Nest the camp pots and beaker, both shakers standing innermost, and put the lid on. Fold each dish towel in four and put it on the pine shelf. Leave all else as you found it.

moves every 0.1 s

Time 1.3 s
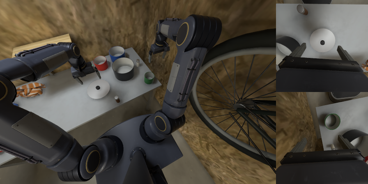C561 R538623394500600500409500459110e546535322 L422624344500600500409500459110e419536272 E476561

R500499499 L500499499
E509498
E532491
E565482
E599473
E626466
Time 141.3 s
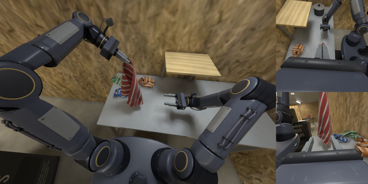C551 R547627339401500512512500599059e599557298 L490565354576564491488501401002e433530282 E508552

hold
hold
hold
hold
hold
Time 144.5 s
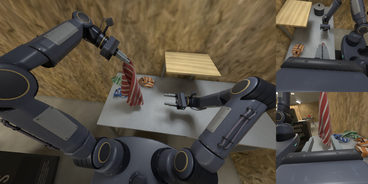C551 R547627339401500512512500599059e599557298 L490565354576564491488501401002e429532283 E508552

Le488505505
Le487506505
Le489506505
Le489507505
Le489507506
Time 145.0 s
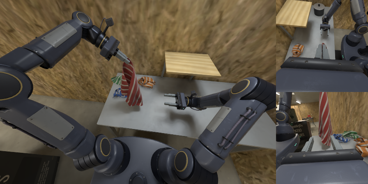C551 R547627339401500512512500599059e599557298 L490565354576564491488501401002e423534284 E508552

Le488508507
Le487509507
Le486510508
Le485511509
Le484513510
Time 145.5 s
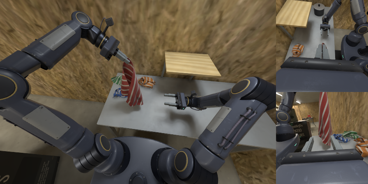C551 R547627339401500512512500599059e599557298 L490565354576564491488501401002e416539287 E508552

L500500498e484515512
Le483517513
Le483518515
Le484519516
Le485521517
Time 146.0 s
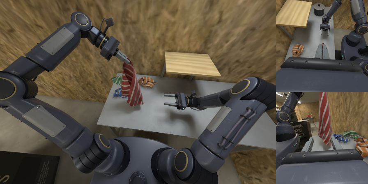C551 R547627339401500512512500599059e599557298 L490565354576564491488501401002e408547293 E508552

R500500499500501500500 L500500499499499499500
R499501498500502500500 L501499500499497499500
R499502498500505500500 L503499500500494500500e499497495
R500503498500507500500 L506499501500491501500
R500504497500508500500 L507499502500488500500
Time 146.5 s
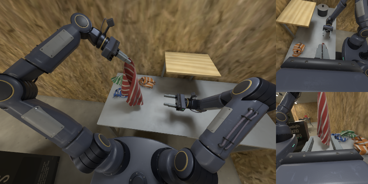C551 R547628339402500520520500598059e600556297 L492565355577564498497500400002e405550294 E508552

R499505497500509500500 L507500502500486500500
R499505497500510500500 L507499502501486500500
R499505497500510500500 L507499503500486500500
R499504497500510500500 L507499503500486500500
R499505498500510500500 L507500503500485500500
